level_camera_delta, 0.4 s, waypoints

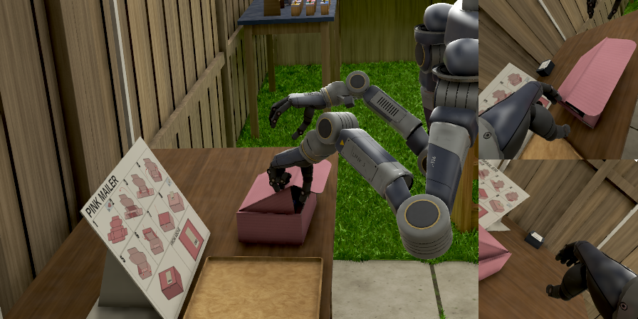R 83 651 1926, -57 82 -3, -82 -57 -6, 56, tips 15 11 125, 21 82 126, 4 82 125, -13 83 122, -28 84 109. L 72 668 1527, -12 99 12, 71 17 -68, 53, tips 15 -13 125, 24 -81 125, 6 -81 125, -10 -41 66, -21 -39 59. Base. Camera 1595, -2 36 93, 100 7 0

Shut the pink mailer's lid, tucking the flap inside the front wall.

R500500500500500500499t500500500i500500500m500500500r500500500l500500500 L494498493500505500501t500500500i500500500m500500500r500500500l500500500 B500500500
